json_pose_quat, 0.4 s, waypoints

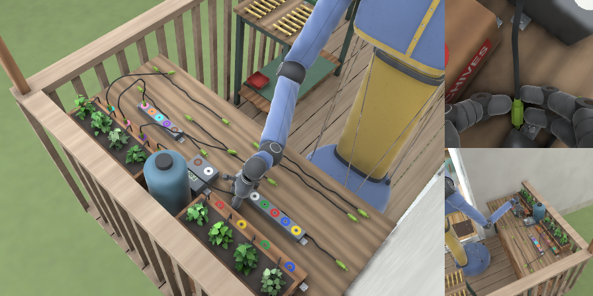R 812 -149 827, 6 -25 -97, -85 -53 8, 11, tips 0 -20 159, 15 9 160, -15 17 160. Base. Camera 1377 342 2195, -41 -41 -81, -70 71 0
{"arm": {"position": [0.812, -0.149, 0.827], "rotation": [0.097, 0.869, -0.477, 0.088], "gripper": 0.011, "thumb": [0.000, -0.020, 0.159], "index": [0.015, 0.009, 0.160], "middle": [-0.015, 0.017, 0.160]}, "base": [0.000, 0.000, 0.000]}

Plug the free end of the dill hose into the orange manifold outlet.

{"arm": {"gripper": 0.000, "thumb": [0.000, -0.002, 0.148], "index": [0.015, -0.005, 0.152], "middle": [-0.015, 0.003, 0.153]}}
